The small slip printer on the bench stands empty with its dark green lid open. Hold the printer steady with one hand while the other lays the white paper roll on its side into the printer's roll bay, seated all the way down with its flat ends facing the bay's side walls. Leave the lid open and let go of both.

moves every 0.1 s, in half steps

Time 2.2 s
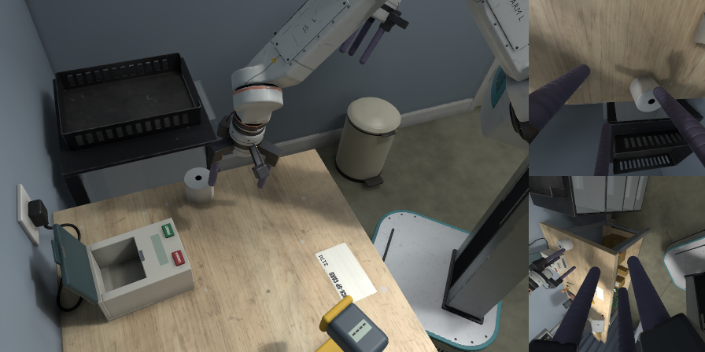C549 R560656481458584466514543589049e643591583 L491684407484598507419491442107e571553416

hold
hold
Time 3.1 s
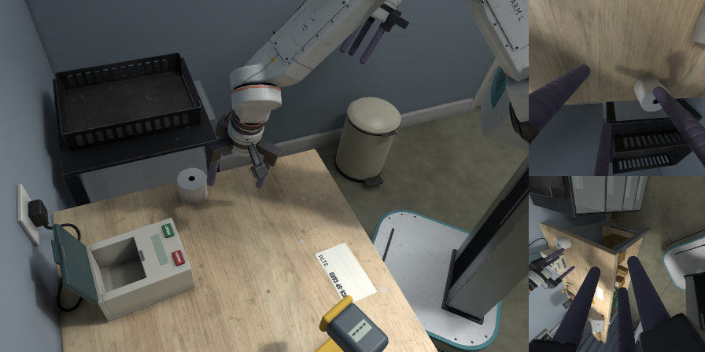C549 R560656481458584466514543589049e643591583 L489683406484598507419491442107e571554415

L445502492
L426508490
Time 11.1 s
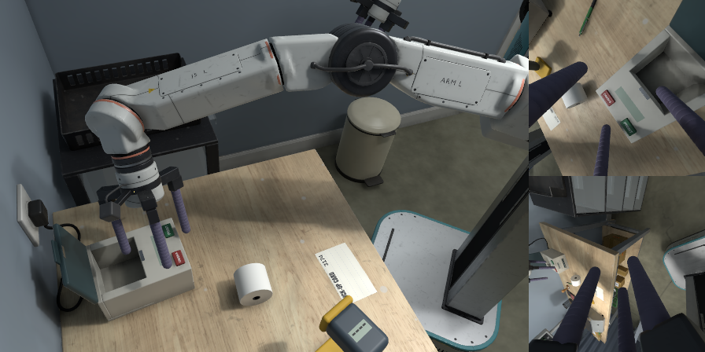C549 R560656481458584466514543589049e643591583 L459675352521587455403525503116e541600397

hold
L506498501
L506502501
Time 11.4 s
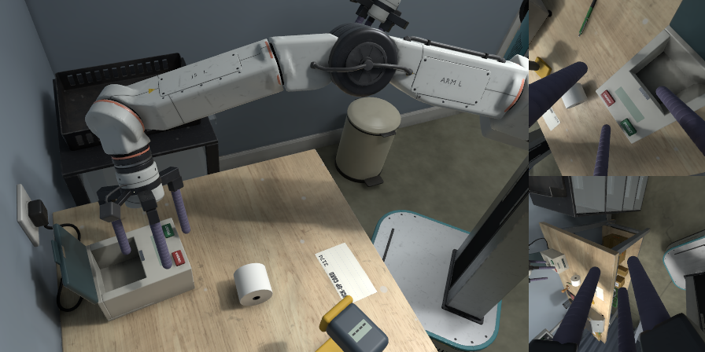C549 R560656481458584466514543589049e643591583 L459675352521587454403525503116e542599397

L506508503
L506518503
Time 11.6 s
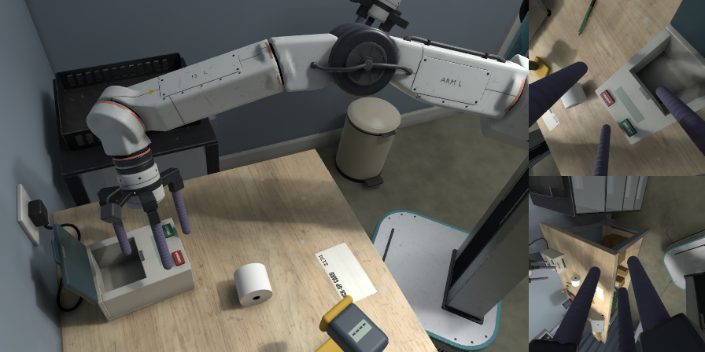C549 R560656481458584466514543589049e643591583 L459676352521587454403525503116e541600398

L506528503
L506532501
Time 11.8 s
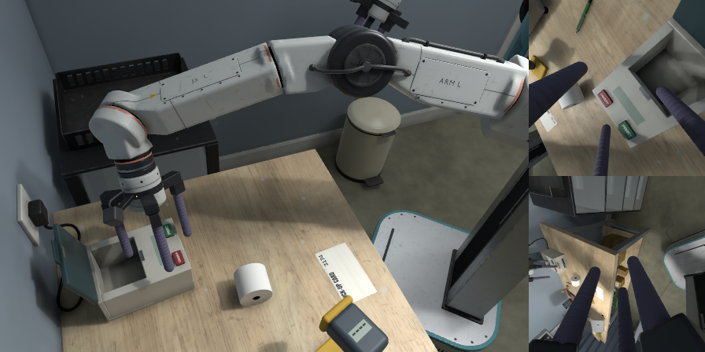C549 R560656481458584466514543589049e643591583 L460680352521586454403525503116e541601398

L506532499
L506526499
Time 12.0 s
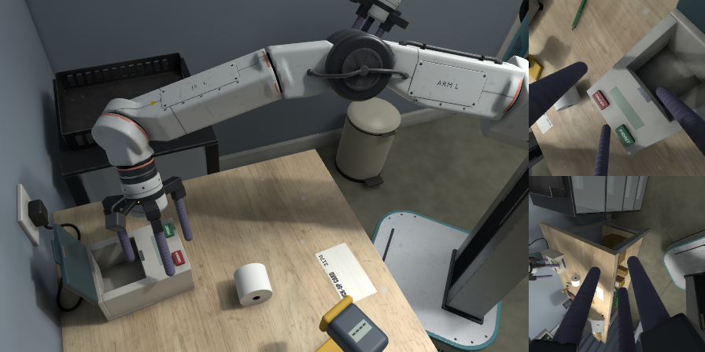C549 R560656481458584466514543589049e643591583 L460684352521586454403525503116e541603398

L504518502
L504506502
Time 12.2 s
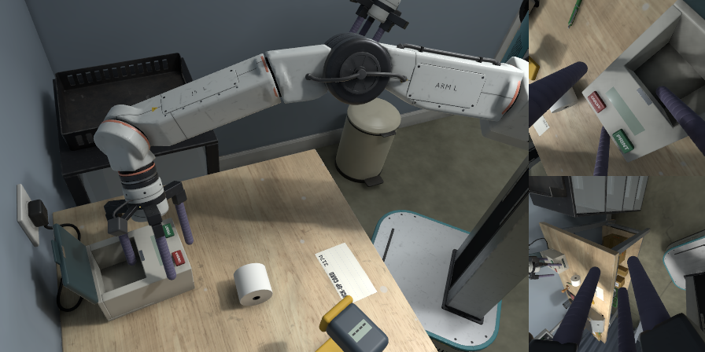C549 R560656481458584466514543589049e643591583 L460686352521586454403525503116e540605398

L504500502
hold
hold
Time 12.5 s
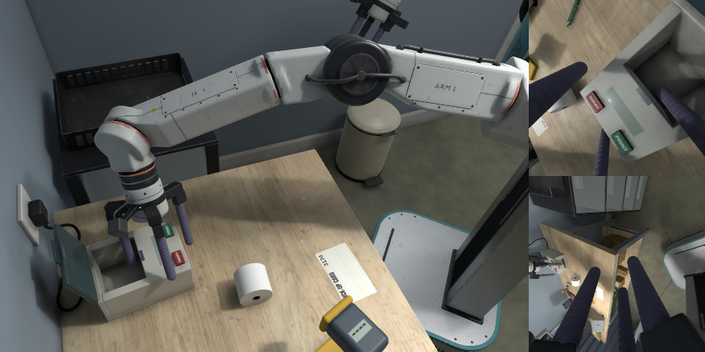C549 R560656481458584466514543589049e643591583 L460687352521587454403525503116e540605398

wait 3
L508496501
hold
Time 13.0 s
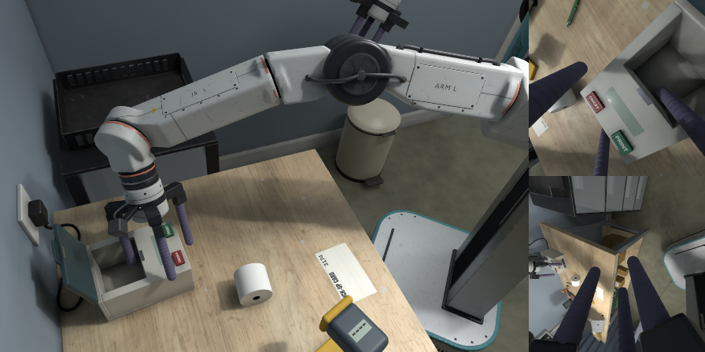C549 R560656481458584466514543589049e643591583 L460687352521587454403525503116e540605398

hold
hold
